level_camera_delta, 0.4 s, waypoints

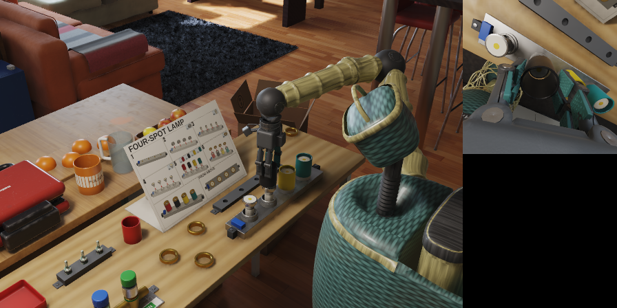R 111 949 1415, 0 100 1, 46 -1 89, 55. Base. Camera 1120, 0 54 84, 100 1 0

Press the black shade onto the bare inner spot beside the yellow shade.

R504525498500500500490 B500500500
